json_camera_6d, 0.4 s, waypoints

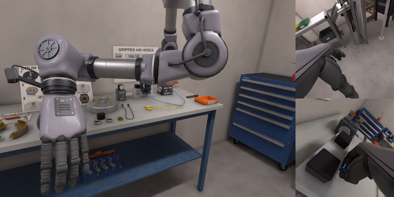R -21 -46 1360, -3 95 30, 86 -13 49, 11, tips 14 34 124, 22 61 126, 5 60 126, -12 43 56, -28 40 51. L -196 129 341, -24 92 31, -53 -39 75, 96, tips 15 12 123, 26 -105 124, 5 -106 125, -16 -106 122, -40 -102 103. Base. Camera 1281, 3 -95 -30
{"right": {"position": [-0.021, -0.046, 1.360], "rotation": [-0.507, -0.269, 0.819, 0.862, -0.127, 0.492], "gripper": 0.011, "thumb": [0.014, 0.034, 0.124], "index": [0.022, 0.061, 0.126], "middle": [0.005, 0.060, 0.126], "ring": [-0.012, 0.043, 0.056], "little": [-0.028, 0.040, 0.051]}, "left": {"position": [-0.196, 0.129, 0.341], "rotation": [-0.815, -0.019, -0.579, -0.526, -0.393, 0.754], "gripper": 0.096, "thumb": [0.015, 0.012, 0.123], "index": [0.026, -0.105, 0.124], "middle": [0.005, -0.106, 0.125], "ring": [-0.016, -0.106, 0.122], "little": [-0.040, -0.102, 0.103]}, "base": [0.000, 0.000, 0.000]}

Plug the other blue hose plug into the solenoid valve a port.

{"right": {"position": [-0.023, -0.062, 1.339], "rotation": [-0.499, -0.296, 0.814, 0.866, -0.129, 0.483], "gripper": 0.020, "thumb": [0.014, 0.028, 0.123], "index": [0.023, 0.067, 0.125], "middle": [0.005, 0.066, 0.125], "ring": [-0.012, 0.042, 0.059], "little": [-0.028, 0.039, 0.053]}, "left": {"position": [-0.196, 0.129, 0.340], "rotation": [-0.815, -0.019, -0.579, -0.526, -0.393, 0.754], "gripper": 0.096, "thumb": [0.015, 0.012, 0.123], "index": [0.026, -0.105, 0.124], "middle": [0.005, -0.106, 0.125], "ring": [-0.016, -0.106, 0.122], "little": [-0.040, -0.102, 0.103]}, "base": [0.000, 0.000, 0.001]}
